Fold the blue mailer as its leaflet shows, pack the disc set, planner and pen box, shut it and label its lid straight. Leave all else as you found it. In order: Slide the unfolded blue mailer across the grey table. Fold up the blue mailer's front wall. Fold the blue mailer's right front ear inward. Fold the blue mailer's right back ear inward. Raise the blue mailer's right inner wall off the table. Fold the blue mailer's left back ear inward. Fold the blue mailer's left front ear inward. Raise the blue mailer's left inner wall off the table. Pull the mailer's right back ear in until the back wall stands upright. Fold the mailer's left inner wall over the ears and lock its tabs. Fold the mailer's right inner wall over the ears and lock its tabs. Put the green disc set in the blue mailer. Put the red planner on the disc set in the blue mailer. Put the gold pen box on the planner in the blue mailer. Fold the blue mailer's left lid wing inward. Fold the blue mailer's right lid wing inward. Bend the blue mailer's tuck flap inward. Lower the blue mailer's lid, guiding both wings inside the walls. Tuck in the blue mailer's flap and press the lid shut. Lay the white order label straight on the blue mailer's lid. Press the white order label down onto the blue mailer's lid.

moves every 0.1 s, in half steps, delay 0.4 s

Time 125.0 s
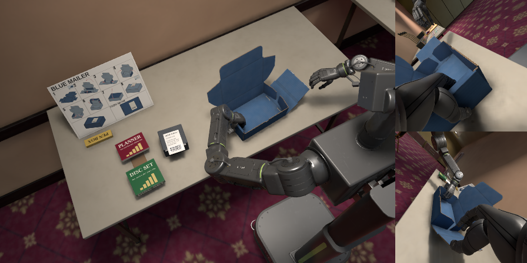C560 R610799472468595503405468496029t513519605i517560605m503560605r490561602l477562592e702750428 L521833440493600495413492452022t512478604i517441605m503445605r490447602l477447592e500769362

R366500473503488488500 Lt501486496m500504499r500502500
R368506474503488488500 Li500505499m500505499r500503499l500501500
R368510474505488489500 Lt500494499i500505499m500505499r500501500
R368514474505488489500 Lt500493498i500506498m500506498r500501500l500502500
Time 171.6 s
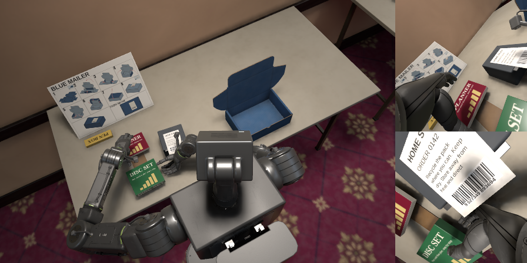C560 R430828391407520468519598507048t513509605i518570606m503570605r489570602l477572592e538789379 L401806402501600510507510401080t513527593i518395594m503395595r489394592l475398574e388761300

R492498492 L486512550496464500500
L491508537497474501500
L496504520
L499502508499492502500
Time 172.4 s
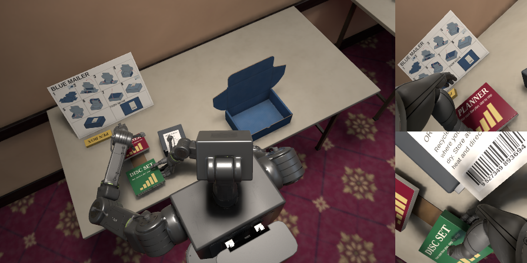C560 R424828387407521468520598507048t513509605i518570606m503570605r489570602l477572592e532789378 L395811420499600503548503412080t513527593i518395594m503395595r489394592l475398574e399768322

R503504499t500505500i500495500m500495500r500495500l500496500
R501506498t500505500m500495500r500495500
R501506498t500504500i500495500m500495500r500495500l500497500
R501506498t500504500i500494500m500495500r500495500l500496500
R503506499t500504500i500494500m500495500r500495500
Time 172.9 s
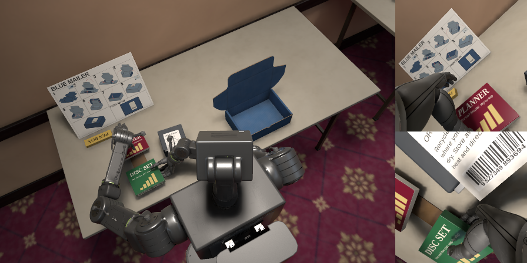C560 R424828387407521468520598507048t513509605i518569606m503569605r489570602l477572592e532789378 L395811420499600503548503413080t513527593i518395594m503395595r489394592l475398574e399768322

Rt500504500i500494500m500495500r500495500l500497500
Rt500504500i500494500m500495500r500495500l500496500
Rt499504500i500494500m500495500r500495500
Rt499504500i500494500m500495500r500495500l500496500
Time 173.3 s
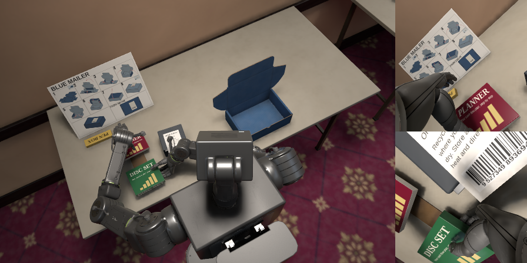C560 R424829387407521468520598507035t513515605i518563606m503562605r489563602l477567592e532789378 L395811420499600503548504413080t513527593i518395594m503395595r489394592l475398574e399768322

R503494499t499500500i500494500m500495500r500495500l500496500
R503484499t500507499i499495499m500499500r500494500l500494500
R503470499t502522493i499490496m500496498r500498499l500490500
R503454499t504535486i499485493m500494497r500496499
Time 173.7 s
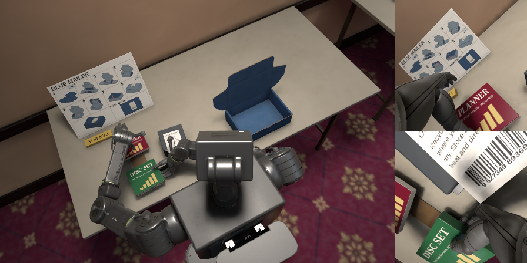C560 R424830387408521468520598507024t513519605i518555606m503556605r489557602l477562592e532789378 L394811420499600503548503413080t513527593i518395594m503395595r489394592l475398574e399768322

R508440501t505537483i499482492m500492496r501495498l501495499
R516430504i499479491m500490496l501497499
R537426509t502535483i499478491
R559426515m501490496e553490528
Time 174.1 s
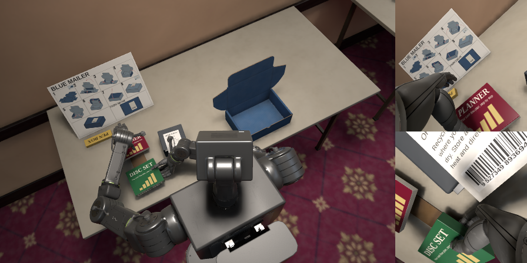C560 R424828387408521468520598507019t513521605i518552606m503553605r489553602l476554592e532789379 L394811420499600503548503413080t513527593i518395594m503395595r489394592l475398574e399768322

R577428519e570490531
R586432522e578486530
R590436524
R586442522
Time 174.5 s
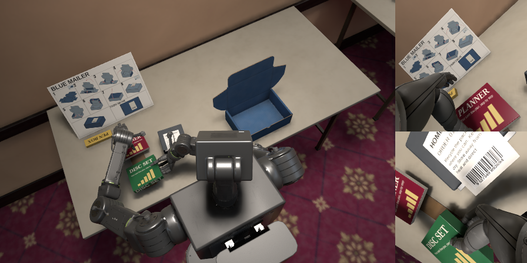C560 R426819388408522469520598507018t515523604i518553605m503552605r490552602l476551592e535788381 L394811420499600503548503413080t513527593i518395594m503395595r489394592l475398574e399768322

R570452518
R554464511
R532478507t500536482r500497499l501499500
R516488502
